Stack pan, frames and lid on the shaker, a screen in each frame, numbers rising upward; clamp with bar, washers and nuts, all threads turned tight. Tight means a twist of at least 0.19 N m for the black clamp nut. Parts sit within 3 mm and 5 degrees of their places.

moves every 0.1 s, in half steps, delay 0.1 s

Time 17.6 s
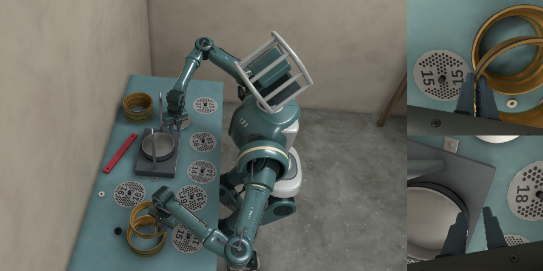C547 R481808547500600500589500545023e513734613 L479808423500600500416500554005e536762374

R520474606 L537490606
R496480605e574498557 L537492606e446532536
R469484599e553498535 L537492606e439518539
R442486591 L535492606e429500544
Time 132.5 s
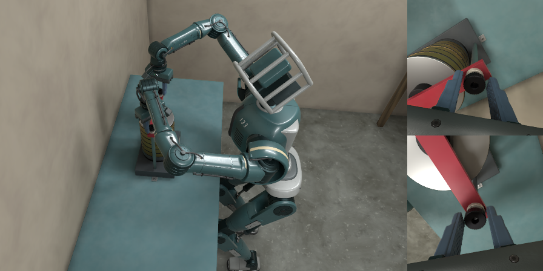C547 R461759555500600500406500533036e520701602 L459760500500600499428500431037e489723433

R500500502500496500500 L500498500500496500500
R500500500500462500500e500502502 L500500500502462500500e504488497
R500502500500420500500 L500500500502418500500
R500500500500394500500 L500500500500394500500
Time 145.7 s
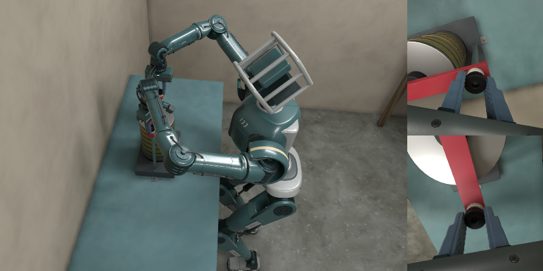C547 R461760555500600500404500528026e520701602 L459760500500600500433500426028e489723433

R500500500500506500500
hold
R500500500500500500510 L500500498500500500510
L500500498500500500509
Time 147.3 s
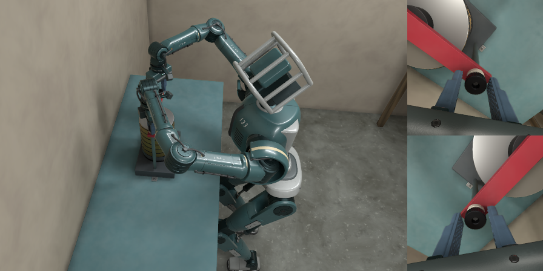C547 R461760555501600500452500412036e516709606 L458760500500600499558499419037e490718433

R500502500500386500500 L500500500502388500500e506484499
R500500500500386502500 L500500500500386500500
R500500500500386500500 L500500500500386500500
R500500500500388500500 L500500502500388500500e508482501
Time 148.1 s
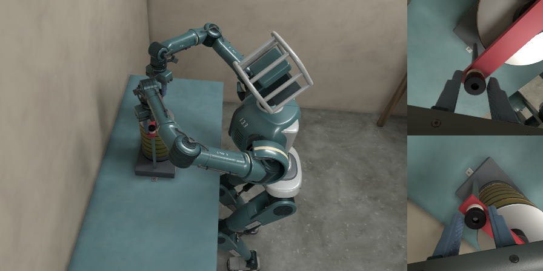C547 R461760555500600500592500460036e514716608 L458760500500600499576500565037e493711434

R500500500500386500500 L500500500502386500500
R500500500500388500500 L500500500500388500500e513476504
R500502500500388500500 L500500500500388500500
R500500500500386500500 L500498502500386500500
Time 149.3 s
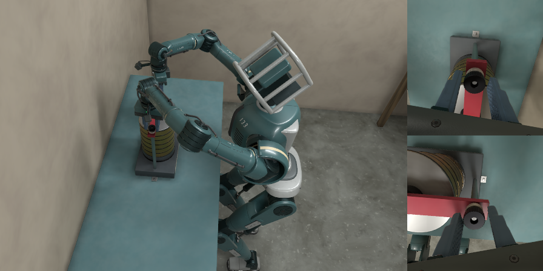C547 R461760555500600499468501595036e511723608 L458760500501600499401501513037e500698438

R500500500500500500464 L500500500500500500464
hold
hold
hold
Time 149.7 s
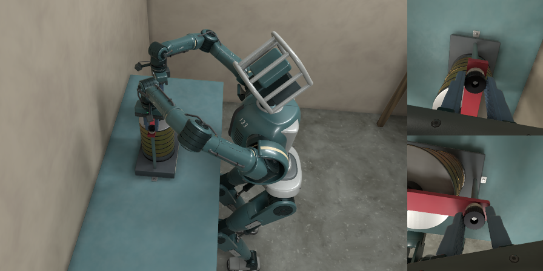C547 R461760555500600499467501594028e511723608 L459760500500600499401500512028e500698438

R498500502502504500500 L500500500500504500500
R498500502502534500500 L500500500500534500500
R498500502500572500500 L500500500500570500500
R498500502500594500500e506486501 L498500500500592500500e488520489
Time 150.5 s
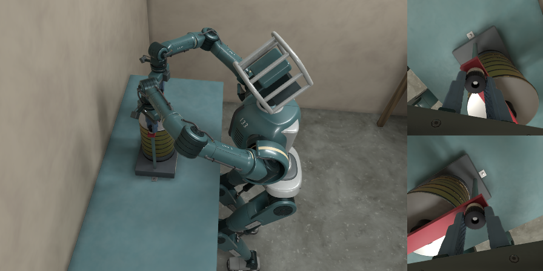C547 R461760555500600500551500586027e512721608 L459760500500600499447501585027e497704435

R498500502500602500500 L496500501500598500500
R498500502500600500500e506484499 L496500501500600500500e491518495
R498500502500600500500 L496500501500598500500
R500500502500596500500 L496500503500594500500
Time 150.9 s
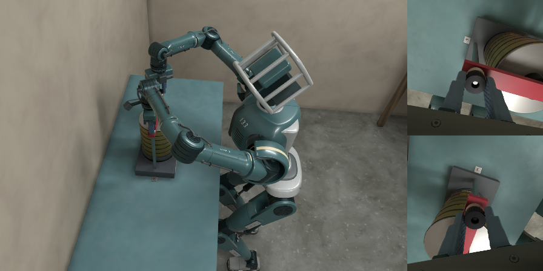C547 R461760555500600500595500531027e513718608 L459760500501600499516500599027e494708434

R500500502500590500500 L496500503500586500500e494514499
R500500502500584500500 L496500503500582502500
R500500502500582500500e506484497 L496500503500582502500
R500500502500582500500 L496500503500582500500
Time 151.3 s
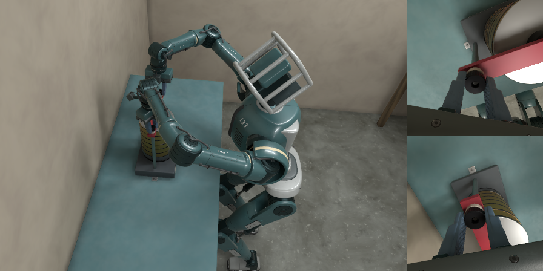C547 R461760555500600500595500468027e514716607 L459760500501600499571500570027e493712433

R500500502500582500500 L496500503500580500500
R500500502500582500500 L496500503502580500500e496510499
R500500502500582500500 L498500502502582500500
R500500502500582500500 L498500502502582500500
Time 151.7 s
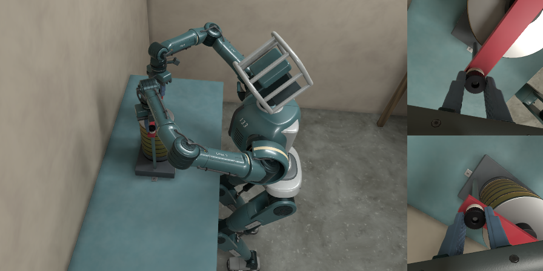C547 R461760555500600500560500420027e515714607 L459760500501600499598499518027e492714433

R500500502500582500500 L498502502500580500500
R500500502500580500500e508484497 L498502502500580500500e496508501
R500500502500580500500 L498502502500582500500
R500500502500582500500 L498502502500582500500
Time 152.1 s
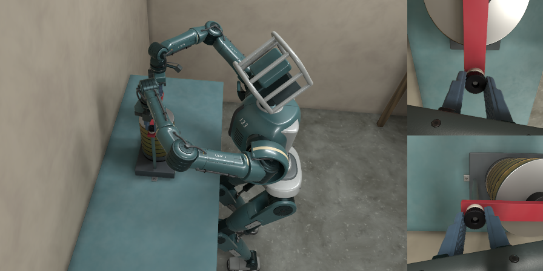C547 R461760555500600500512500401027e515712606 L459760500500600499594499467027e491716433

R500500502500582500500 L498502502500582500500
R500500502500582500500 L500502502500580500500e498508500
R500500500500582500500e507484495 L500502502500580500500
R500500500500580500500 L500502502500582500500
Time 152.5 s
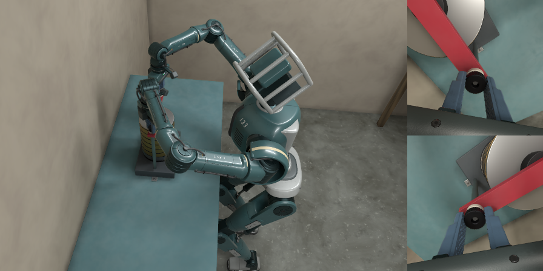C547 R461760555500600500447500415027e517708605 L458760500500600499553499415027e490719433

R500500500500580500500 L500502502500582500500
R500500500500582500500 L500502502500582500500
R500500500500582500500e509482493 L500502502500582500500e498506500
R500500500500580500500 L500502500500582500500
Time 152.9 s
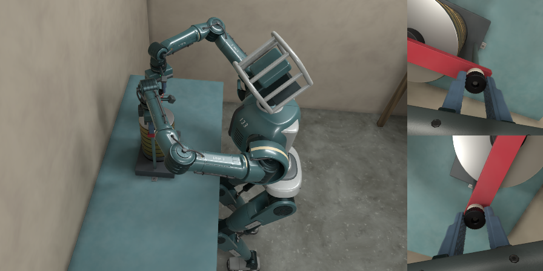C547 R461760555500600500409500459027e518705604 L458760500500600500496500400027e489721433

R500500500500580500500 L500502500500582498500
R500500500500582500500 L500502500500582498500
R500500500500580500500 L500502500500578500500e498506500
R500500500500554500500 L500502500500554500500
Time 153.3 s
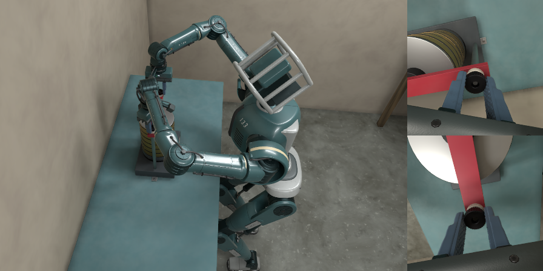C547 R461760555501600500400501510027e519703603 L458760500500600500446500416027e489723434

R500500500500522500500
L500502498500504500500
hold
R500500500500500500510 L500502498500500500510
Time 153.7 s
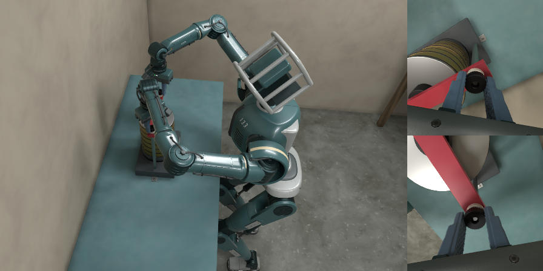C547 R461760555501600500406501534027e519702602 L459760500500600500428500431027e489723433

R500500500500500500509
hold
hold
hold
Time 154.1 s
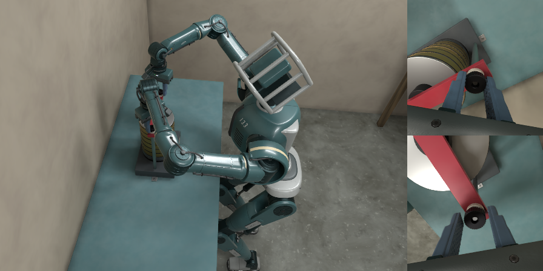C547 R461760555501600500406501534036e519702602 L459760500500600500428500431027e489723433

hold
hold
hold
R500500500500498500500 L500498502500496500500
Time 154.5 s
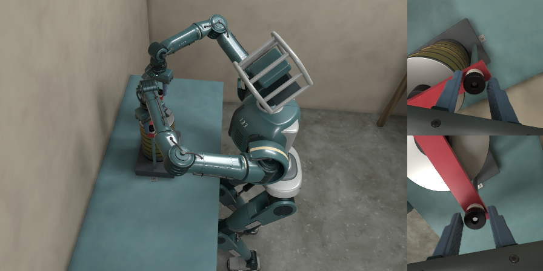C547 R461760555501600500406501534036e519702602 L458761500500600500428500431037e489723433

R500500500500462500500 L500498500500462500500
R500500500500418500500 L500500500500420500500
R500500500500394500500e493516509 L500500500500394500500e504486497
R500500500500388500500 L500500500500388500500
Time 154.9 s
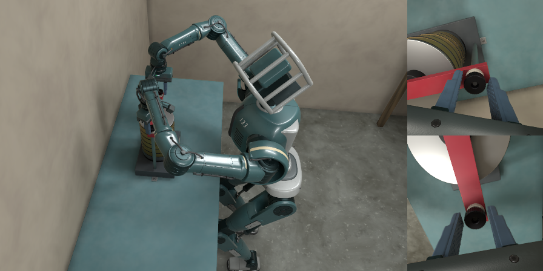C547 R461760555501600500401501486036e518704604 L459761500500600500468500405037e489722433

R500500500500386500500 L500498500500386500500
R500502500500386500500 L500500500500386500500e506486499
R498500502500388500500 L500500502500386500500
R500500502500386500500e495514507 L500500500500386500500e506482499
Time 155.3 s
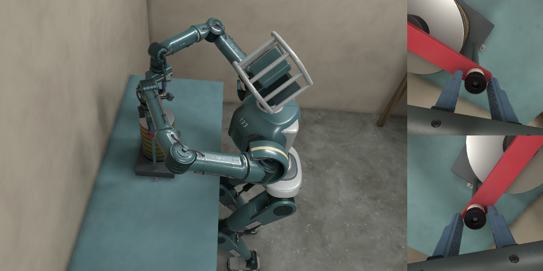C547 R461760555500600500436500423036e517708605 L458760500500600499539499408037e490720433

R500500500500386500500 L500500500500386500500
R500502498500386500500 L500500500500386500500
R500500500500388500500 L500500500500386500500e506484501
R500500500500388500500 L500500500500388500500
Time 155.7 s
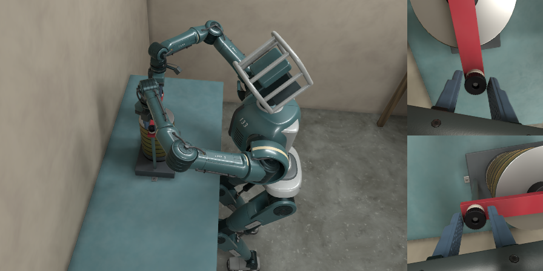C547 R461760555500600500523500403036e515712607 L458761500500600500597499477037e491716433

R500500500500386500500 L500500500500388500500e508480501
R500500500500386500500 L500500500500386500500
R500500502500386500500e496510503 L500498502500386500500
R500500502500386500500 L500500502500386500500
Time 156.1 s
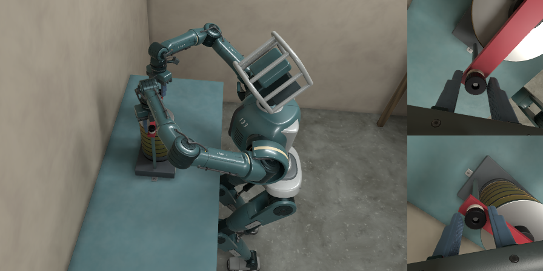C547 R461760555500600500587500451036e514716608 L459760500500600500583500556037e493712433

R500500500500386500500 L500500500500386500500e510478503
R500500500500388500500 L500500500500388500500
R500500500500388500500 L500498500500388500500
R500500500500386500500e496510499 L500500500500386500500e513478504
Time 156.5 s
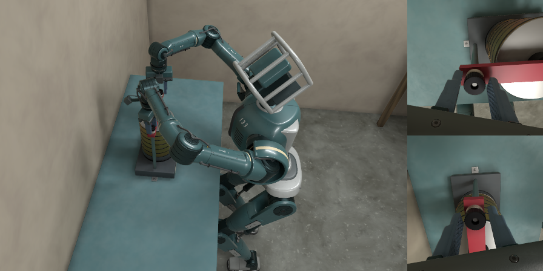C547 R461760555500600500595500531036e513719608 L459760500501600499514501599037e494708434

R498500500500386500500 L500500500500386500500
R500500500502386500500 L500500502500386500500
R500500500502386500500 L500500500500386500500e513476506
R500500498500386500500 L500500500500388502500
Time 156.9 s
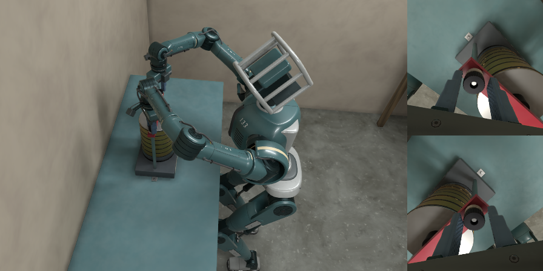C547 R461760555500600500550500587036e512721608 L458761500501600499445501583037e496705435

R500500500500388500500 L502500500500388502500e515474508
R500500500500390500500 L500500502502390500500
R500500500500424500500 L500498500502424500500
R500502500500468500500 L500500500500468500500
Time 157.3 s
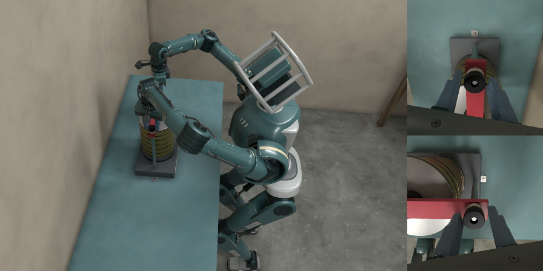C547 R461760555500600499473501596036e511723608 L458760501500600500402500519037e499700437

hold
R500500500500500500464 L500500500500500500464
hold
hold
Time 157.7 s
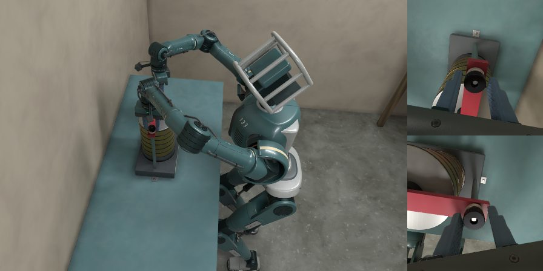C547 R461760555500600499467501594028e511724608 L459760500500600500401500512029e500699437

hold
R498500502502502500500 L498500500500502500500
R498500502502528500500e504490499 L498500500500528500500e498502500
R498500502500562500500 L498500500500562500500
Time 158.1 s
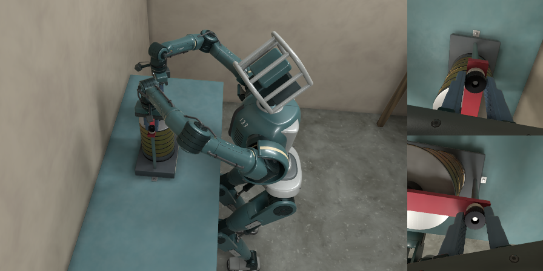C547 R461760555500600500474500596026e511723608 L459760500500600500402500520028e499699437

R498500502500584500500 L498500500500582500500
R498500502500588500500 L498500500500588500500e489516493
R500500502500588500500 L498500500500588500500
R500500502500588500500 L498500500500588500500
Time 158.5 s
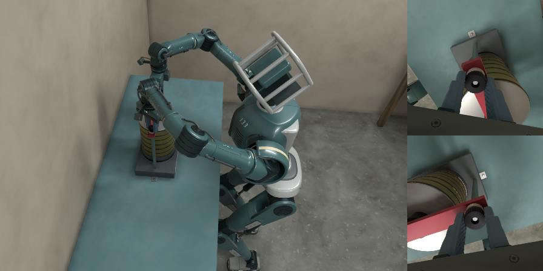C547 R461760555500600500534500594026e512722608 L459760500500600500431500573028e497703435

R500500502500588500500e506486499 L496500501500588500500
R498500502500588500500 L496500501500588500500
R498500502500588500500 L496500501500586502500e492514499
R500500502500588500500 L496500501500586502500
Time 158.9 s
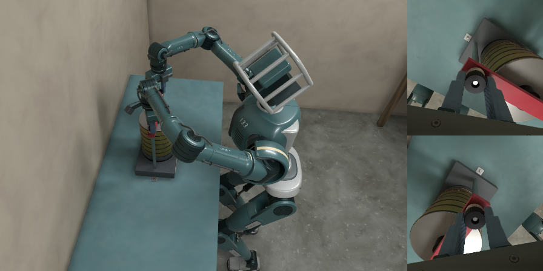C547 R461760555501600500583500556026e513719608 L459760500501600500487500599028e495707434

R500500502500588500500 L496500503500588502500
R500500502500588500500 L494500503500588502500e492514499
R500500502500588500500 L494500503500588502500
R500500502500588500500e506484497 L494500503500588502500
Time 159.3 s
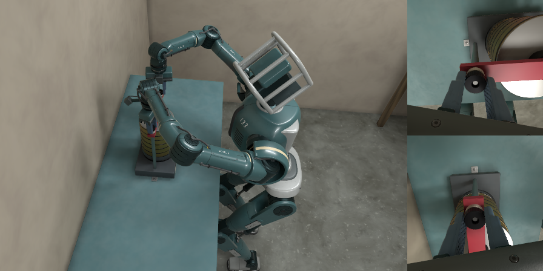C547 R461760555500600500600500495026e513718608 L459760500501600500549500587028e494710433

R500500502500588500500 L496500503500588502500
R500500502500586500500 L497500504500588502500e494512501
R500500502500586500500 L497500504500588502500
R500500502500586500500 L497500504500588502500
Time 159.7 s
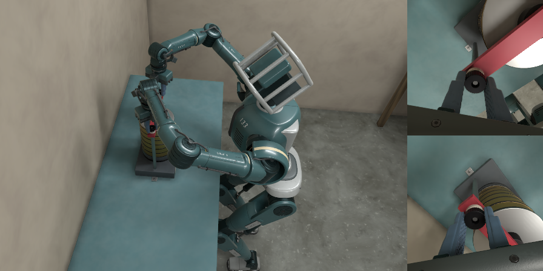C547 R461760555500600500578500437026e514715607 L459761500501600499591500541028e492713433

R500500502500586500500 L497500504500586500500e496512501
R500500502500588500500 L497500504500586500500
R500500502500588500500e505482495 L499500504500588500500
R500500502500586500500 L499500504502588500500
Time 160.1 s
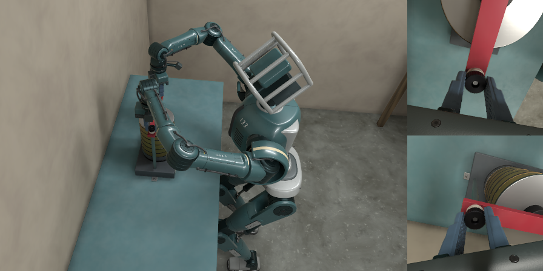C547 R461760555500600500525500403026e515713607 L459761500500600499598499480028e491716433

R500500502500586500500 L499500504502588500500e496510501
R500500502500586500500 L499500504500588500500
R500500502500586500500 L501500504500588500500
R500500502500586500500 L501500504500588500500
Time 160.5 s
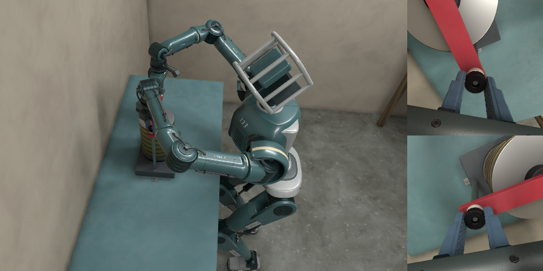C547 R461760555500600500471500404026e516711606 L458761500500600499573499432028e490718433

R500500500500490500500 L500500500500490500500e500498500
hold
hold
hold
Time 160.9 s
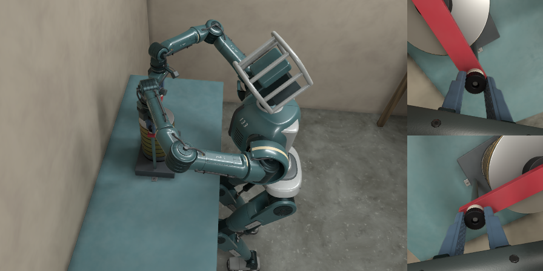C547 R461760555500600500467500406026e516710606 L459760500500600499571499429027e490718433

hold
R500500502500510500500 L498500500500520500500
R500500500500522500500 L498500500500542500500
R500500500500530500500 L500500500500554500500
R500500500500530500500 L500500500500552500500
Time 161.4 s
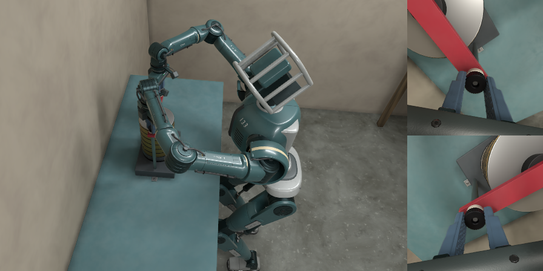C547 R461760555500600500459500409026e516710606 L458760500500600499556499417027e490720433

R500500500500522500500 L500500500500534500500
hold
hold
R500500500500504500515 L502500500500502500515
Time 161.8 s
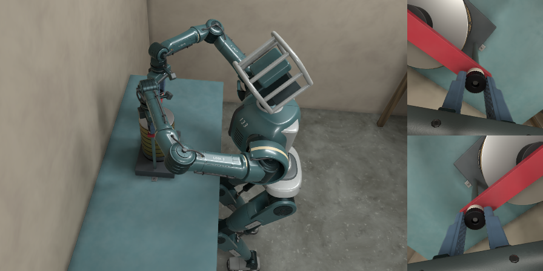C547 R461760555500600500450500414026e516710606 L458760500500600499539499408027e489721433

hold
L500500500
hold
R500498500 L500498500
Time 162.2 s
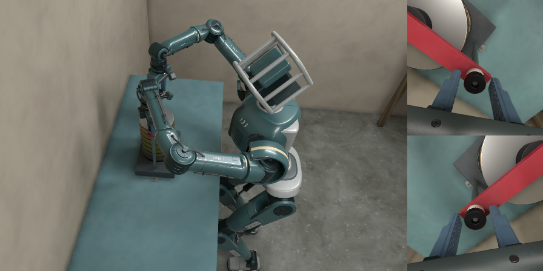C547 R461760555500600500448500414041e516710606 L458760500500600499539499408042e489721433

R500488500 L500488500
R500474502 L500474500
R503458504 L503458496e509474505
R509446509500498500500 L507446491e514466498
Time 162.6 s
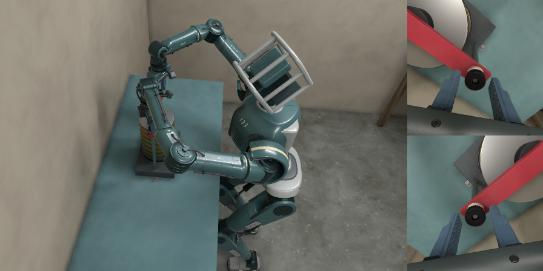C547 R461757555500600500448500415041e517708605 L458757500500600499539499408042e490718434

R519440522 L517440478e522454485
R531442536 L527442462e528452466
R543450549500498500500 L537450447500498500500e535452449
R550460556 L544462440e536466437
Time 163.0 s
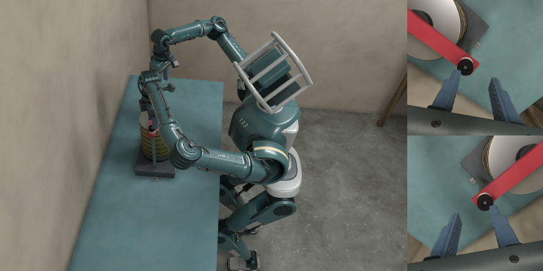C547 R466744561500600500449500414041e524705610 L463745494500600499539499408042e496708427

R550474556500498498500 L543474442e530484439
R543486547 L535486449e523496446
R529504532 L523502465500498498500e515504462
R515514518 L513512480
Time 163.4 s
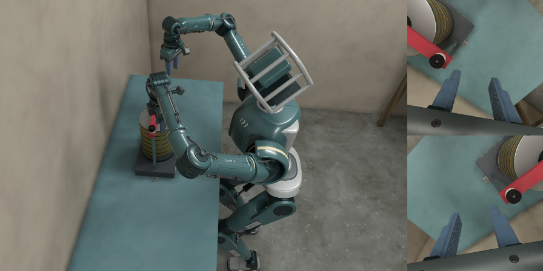C547 R475740572500600499450499413041e532707617 L471740482500600499540500408042e501706416

R505512509 L505512491
hold
hold
hold
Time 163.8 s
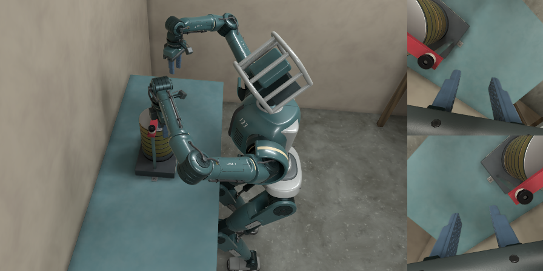C547 R477742573501600499450500413041e533708619 L472742481500600499540499408042e502707414

hold
hold
hold
hold
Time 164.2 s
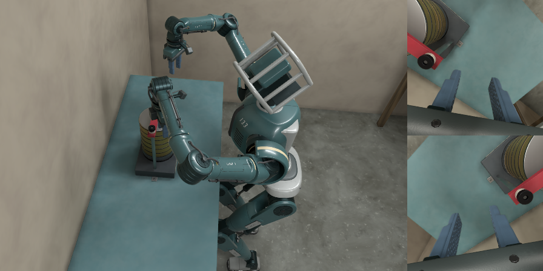C547 R477742573501600500450500413041e533708619 L472742481501600499540499408042e502707414

hold
hold
hold
hold
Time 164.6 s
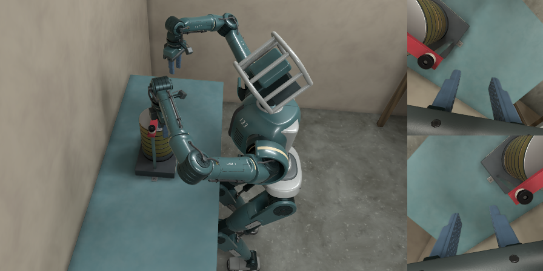C547 R477742573501600500450500413041e533708619 L472742481501600499540499408042e502707414

done
